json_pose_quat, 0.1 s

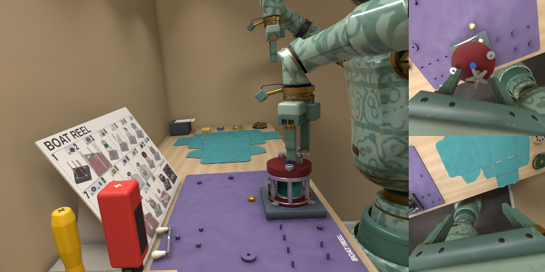R 391 -238 371, 0 0 -100, 0 -100 0, 110. L 365 267 151, 0 -1 -100, -50 -87 0, 68. Base. Camera 446 907 358, 21 -95 -24, -98 -19 -10
{"right": {"position": [0.391, -0.238, 0.371], "rotation": [0.000, -1.000, 0.000, 0.001], "gripper": 0.110}, "left": {"position": [0.365, 0.267, 0.151], "rotation": [0.003, 0.966, -0.259, 0.001], "gripper": 0.068}, "base": [0.000, 0.000, 0.000]}

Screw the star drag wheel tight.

{"left": {"position": [0.364, 0.268, 0.150], "rotation": [0.002, 1.000, -0.004, 0.002]}}
